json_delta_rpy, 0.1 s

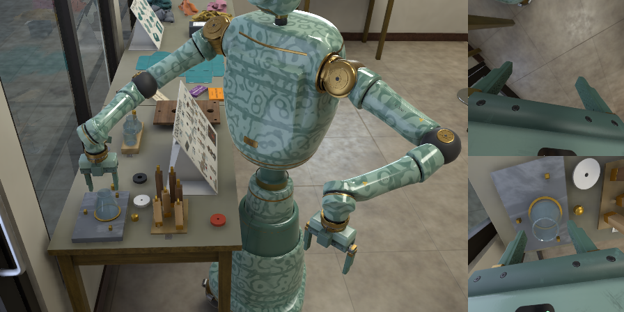R 539 -293 134, -1 0 -100, -73 68 1, 70. L 331 421 173, 0 0 -100, 0 100 0, 110. Base. Camera 1098 742 1051, -62 -53 -58, -66 75 3

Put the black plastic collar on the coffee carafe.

{"right": {"position": {"x": -14.5, "y": -6.1, "z": -0.2}, "rotation": {"roll": 0.0, "pitch": -0.1, "yaw": 2.0}}}
